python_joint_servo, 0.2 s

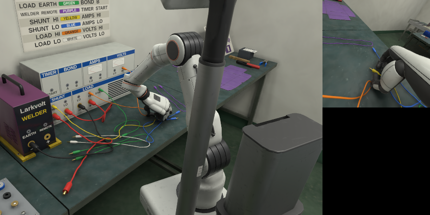R joints -7 23 109 -66 77 135, 592 -99 -3, 28 -14 -95, -45 -89 0, 8, tips 25 46 154, 25 89 156, 9 62 105, -14 57 94, -31 55 85. Torso joints 410. Base. Camera -440 486 717, 75 -44 -49, -47 -88 8
arm.servo_j([-0.127, 0.407, 1.909, -1.156, 1.337, 2.348])
arm.gripper.move(0.008)
arm.move_thumb(0.025, 0.046, 0.154)
arm.move_index(0.025, 0.089, 0.156)
arm.move_middle(0.009, 0.062, 0.105)
arm.move_ring(-0.014, 0.057, 0.094)
arm.move_little(-0.031, 0.055, 0.085)
torso.move(0.410)
base.move(0.000, 0.000, 0.000)

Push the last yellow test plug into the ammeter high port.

arm.servo_j([-0.129, 0.413, 1.905, -1.155, 1.337, 2.350])
arm.gripper.move(0.009)
arm.move_thumb(0.025, 0.046, 0.155)
arm.move_index(0.025, 0.088, 0.156)
arm.move_little(-0.030, 0.055, 0.084)
